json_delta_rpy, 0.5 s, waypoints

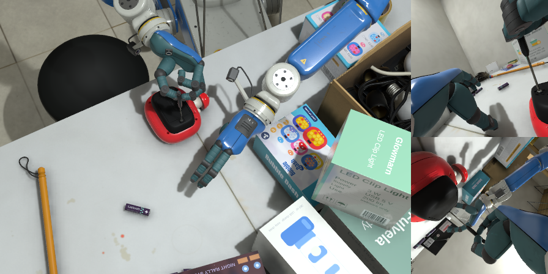R 519 -308 140, 94 -32 -8, 32 95 -1, 0, tips 17 35 107, 19 52 108, 7 45 63. L 625 -287 51, 20 -62 -76, -66 49 -57, 85, tips 15 3 124, 21 -97 125, 4 -97 125. Base. Camera 1125 -509 1289, -41 17 -90, 29 96 6

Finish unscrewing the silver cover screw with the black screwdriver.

{"right": {"position": {"x": 2.3, "y": 0.3, "z": -4.8}, "rotation": {"roll": 0.2, "pitch": 0.4, "yaw": 22.2}, "thumb": {"thumb_x": 3.4, "thumb_y": 23.2, "thumb_z": -15.8}, "index": {"index_x": 4.9, "index_y": -21.0, "index_z": -18.3}, "middle": {"middle_x": 0.0, "middle_y": 0.1, "middle_z": 0.0}}, "left": {"position": {"x": 1.4, "y": -0.3, "z": -1.0}, "rotation": {"roll": 0.0, "pitch": 0.1, "yaw": 0.0}, "grip": 0.89, "thumb": {"thumb_x": 0.0, "thumb_y": -0.1, "thumb_z": 0.0}, "middle": {"middle_x": -0.4, "middle_y": -0.4, "middle_z": 0.0}}}
